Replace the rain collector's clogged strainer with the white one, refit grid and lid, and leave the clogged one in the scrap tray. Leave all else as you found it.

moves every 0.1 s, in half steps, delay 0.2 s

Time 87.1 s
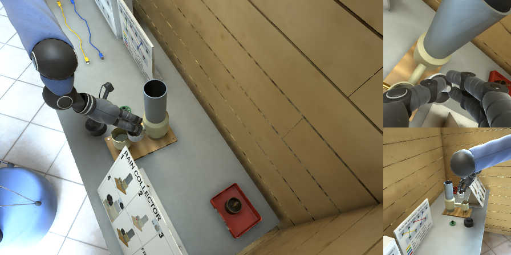C559 R465682352558579519574459447001t500487677i515507677m485513679e372587432

R452518510e438528514
R474512505e467516507
hold
hold
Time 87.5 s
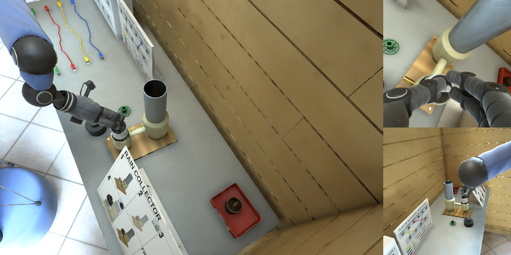C559 R452687355558580519574459447001t500487677i515507677m485513679e354592437

hold
R497502499
R499512498
R499518498
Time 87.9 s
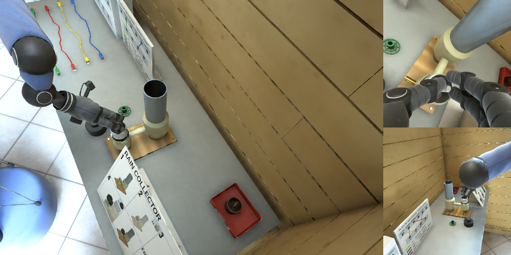C559 R452687355557580519574459447001t500487677i515507677m485513679e353593437

R499520498
R497528499
R496540498e469542496
R498542497e485522498
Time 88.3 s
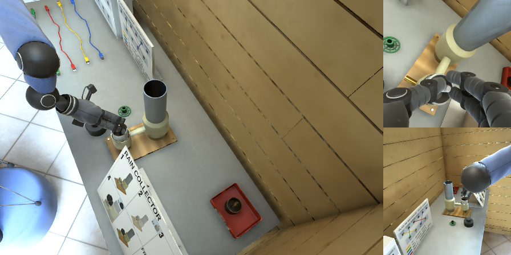C559 R452692355557580519575459448001t500487677i515508677m485513679e351597437

R499540498e497500502
R497532499e496500500
R497520499e489508502
R496508498m500492497
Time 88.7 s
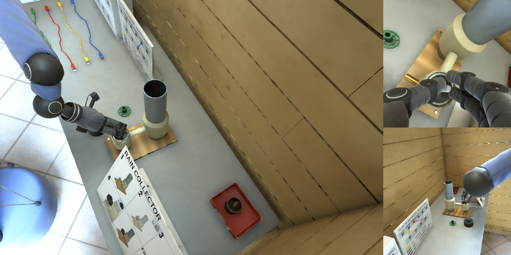C559 R452702355557580519575459447001t500487677i515507677m485513679e349602436

hold
hold
hold
R497498499500498500500t500502499m500496498
